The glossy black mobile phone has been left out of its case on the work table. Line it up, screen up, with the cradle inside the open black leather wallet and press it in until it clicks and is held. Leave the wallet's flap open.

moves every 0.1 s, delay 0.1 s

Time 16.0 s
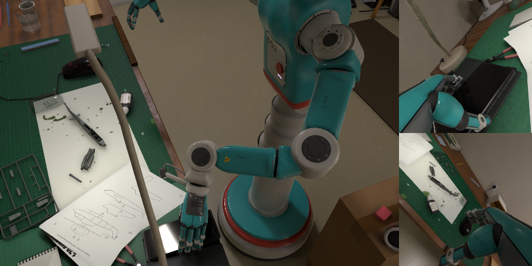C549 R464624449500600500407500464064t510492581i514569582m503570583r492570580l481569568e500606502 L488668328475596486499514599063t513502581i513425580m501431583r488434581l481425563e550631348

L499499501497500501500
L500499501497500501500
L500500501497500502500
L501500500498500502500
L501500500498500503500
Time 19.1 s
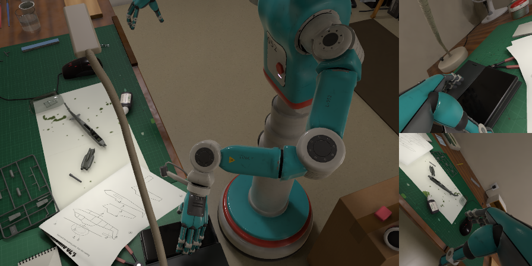C549 R464624449500600500407500464064t510492581i514569582m503570583r492570580l481569568e500606502 L487665327464593491494507600063t510513578i513426579m503425580r491425577l481427564e552629347

hold
hold
Lt504498501i501498500l500499499
Lt523483503i501493497m500496500r500498500
Lt538462495i502489493m500488497r500494498l499498498
Lt535444481i503484487m500482494r498486492l496496496
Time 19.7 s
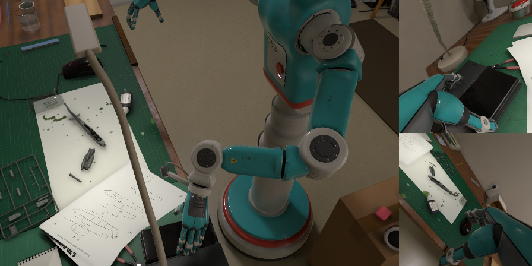C549 R464624449500600500407500464064t510492581i514569582m503570583r492570580l481569568e500606502 L487664327463593493494505600063t524505581i514421577m503422580r491423577l481427565e552629346

Lt511438470i503488490m500479488r498487492l493493493
Lt490452473m500487491r498489492
Lt483473485i501496496m500494494r499494495
Lt489491497i499500500m500499499
Lt496503504i496514512m500513509r500505503l499500500
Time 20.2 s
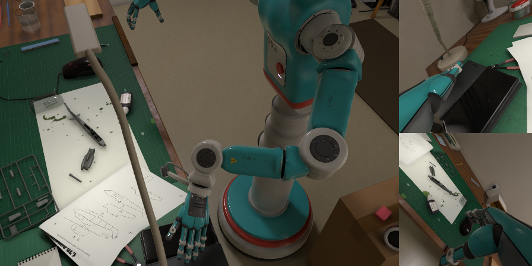C549 R464624449500600500407500464064t510492581i514569582m503570583r492570580l481569568e500606502 L487664327463593493494505600020t540433549i518406565m503400568r489407567l475421559e552629346

Lt496514508i493536520m500548513r501532513l501514508
Lt490523508i495553515m501567491r503559499l506540507
Lt482529502i498547505m501553471r504556476l510550487
Lt481526497m502524470r504533468l508535473
Lt487516496l506513475
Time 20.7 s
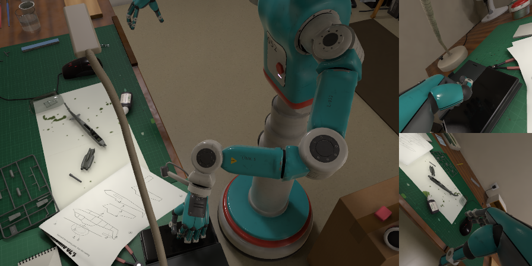C549 R464624449500600500407500464064t510492581i514569582m503570583r492570580l481569568e500606502 L487664327463593493494505600000t525458558i511462584m504469558r493470559l481469559e552629346

Lt493508497m500501495
Li500502499m500500498r500500496l501501496
L499499502r500500497l500500498
L496498506
L489498513t499500499i500499500r500500499
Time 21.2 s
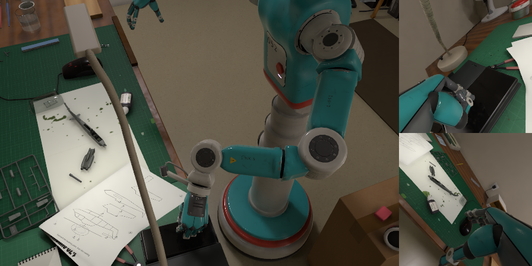C549 R464624449500600500407500464064t510492581i514569582m503570583r492570580l481569568e500606502 L486664327463593493494505600000t515471554i511469582m504471549r493474544l485474539e552629347

L482499521
L480505523
L486513517
L493516509i500499500
L498513504i499497501
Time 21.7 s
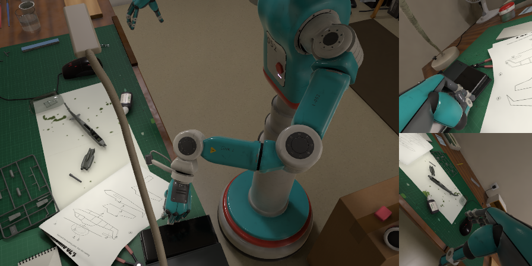C549 R464624449500600500407500464064t510492581i514569582m503570583r492570580l481569568e500606502 L478668336463593493494505600000t514471553i512470582m504471549r493474544l485474539e544632352

L501508501
Li500499500
hold
L503499499
L504499498
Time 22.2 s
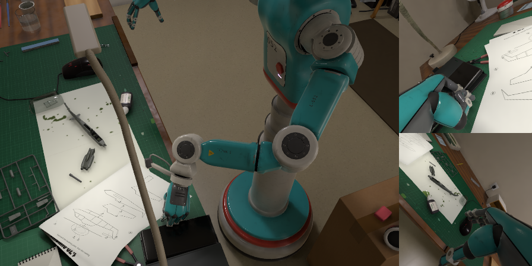C549 R464624449500600500407500464064t510492581i514569582m503570583r492570580l481569568e500606503 L477671336463593493494505600000t514471553i512470582m504471549r493474544l485474539e543634353

L504500498i499497501
L503500498
L503499498i500499500
L504499499
L504499499
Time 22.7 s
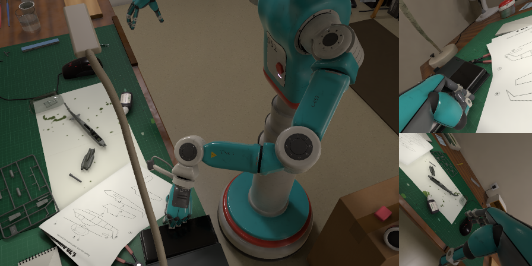C549 R464624449500600500407500464064t510492581i514569582m503570583r492570580l481569568e500606502 L479671335463593493494505600000t514471553i512469582m504471549r493474544l485474539e544634352

L503499498i499500500
L503499498i500501500
L503499499i500499500
hold
Li499497501
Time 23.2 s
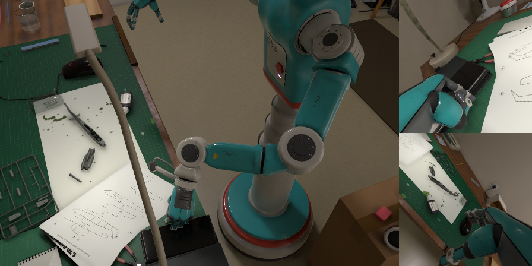C549 R464624449500600500407500464064t510492581i514569582m503570583r492570580l481569568e500606502 L480671334463593493494505600000t514471553i512471581m504471549r493474544l485474539e545634352

L500499501i500499501
L500497501
L501493501i500500501
L504487498
L509481492
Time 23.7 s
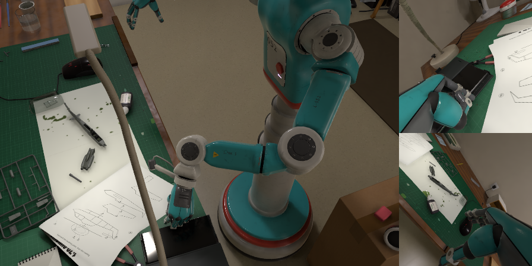C549 R464624449500600500407500464064t510492581i514569582m503570583r492570580l481569568e500606502 L480669335463593493494505600000t514471553i512469582m504471549r493474544l485474539e545633352

L514483487i499500500
L517492484e513491490
L515499486
L511500490
L507500494
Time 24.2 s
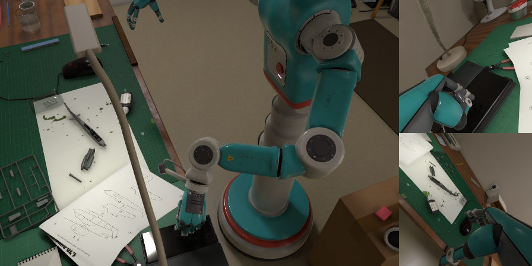C549 R464624449500600500407500464064t510492581i514569582m503570583r492570580l481569568e500607502 L486664328463593493494505600000t514471553i511469582m504471549r493474544l485474539e551629347

hold
hold
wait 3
L501503501
L501509501
L501512501
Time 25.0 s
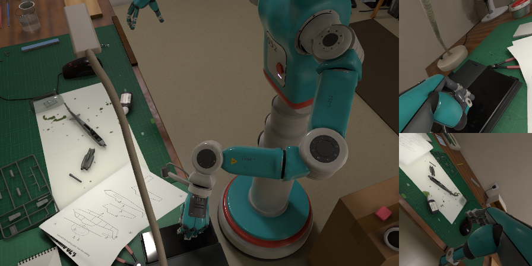C549 R464624449500600500407500464064t510492581i514569582m503570583r492570580l481569568e500607502 L487665327463593493494505600000t514471553i511469582m504471549r493474544l485474539e552629346

L501512501
L502511500
L502509500
L501510501i500498501
L501511501
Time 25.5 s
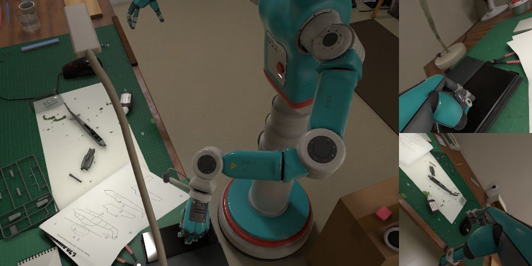C549 R464624449500600500407500464064t510492581i514569582m503570583r492570580l481569568e500606502 L487669326462592492494506600000t514471553i512471581m504471549r493474544l485474539e552631347

hold
Li499496502
L501510502
Li499494502
L501511502i498493503
Li498491503
Li498490504
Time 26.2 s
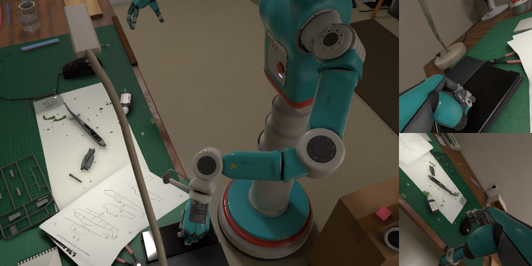C549 R464624449500600500407500464064t510492581i514569582m503570583r492570580l481569568e499607502 L487670326462592492493506600000t514471553i512474580m504471549r493474544l485474539e552631348

Li498489504
Li498488504
Li498490503
Li498489503
L502507502i497486504
L502500503
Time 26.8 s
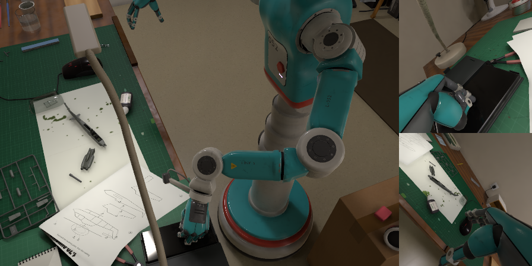C549 R464624449500600500407500464064t510492581i514569582m503570583r492570580l481569568e499607502 L487670326462592492494506600000t514471553i512473580m504471549r493474544l485474539e552631348

L506488504i497485504
L512473505i497486503
L519465509i499499500
L526467514i501507499
L529474516i501508499
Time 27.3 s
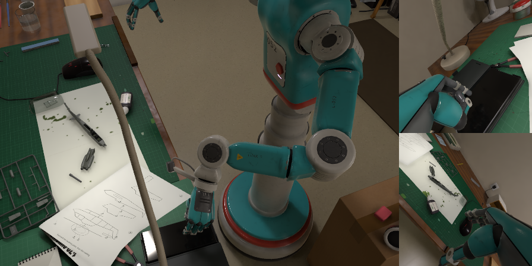C549 R464624449500600500407500464064t510492581i514569582m503570583r492570580l481569568e500607502 L491661329463593493494505600000t514471553i510458584m504471549r493474544l485474539e556628345

L528480516
L522485513i501504499
L515490508
L509495504
L504498502
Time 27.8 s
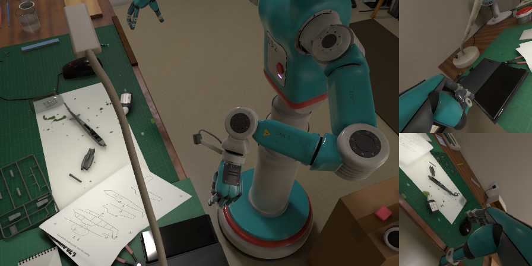C549 R464624449500600500407500464064t510492581i514569582m503570583r492570580l481569568e500607502 L503651335463593493494506600000t514471553i511467583m504471549r493474544l485474539e566622342

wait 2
Lt500500501i499498500
Lt499501511i499489502m500499507r500501503l500500501
Lt498512526i500476503m499491523r499499516l501502510
Lt497528527i502467500m498476531r498482533l500494526
Lt497534516i503472497m499463524r499463532l496472530
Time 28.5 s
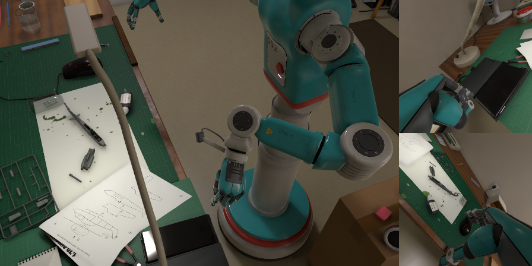C549 R464624449500600500407500464064t510492581i514569582m503570583r492570580l481569568e500607502 L504650336463593493494505600000t513472565i511459584m504470559r493475549l485475542e567622342

Lm500468510r499463519l496457517
Lt499513499m500482501r500474504l497465502
Lm500493500r500487499l500484496
Lm500497500l500495498
Lt500501500r500497499
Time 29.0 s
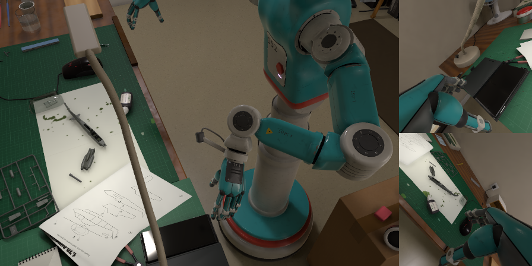C549 R464624449500600500407500464064t510492581i514569582m503570583r492570580l481569568e500607502 L504650336463593493494505600063t510507581i514434583m503432583r492433581l482434569e567622342

hold
Ll500499499
L501499501
hold
hold
hold
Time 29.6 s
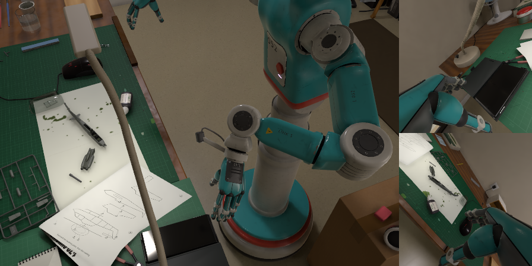C549 R464624449500600500407500464064t510492581i514569582m503570583r492570580l481569568e500607502 L504650336463593493494505600063t510508581i514433583m503430583r492430580l482433569e566622342

hold
hold
hold
hold
hold
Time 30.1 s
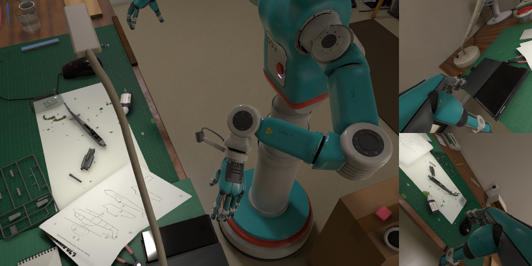C549 R464624449500600500407500464064t510492581i514569582m503570583r492570580l481569568e500607502 L503650336463593493494505600063t510508581i514433583m503430583r492430580l482434569e566622342

done
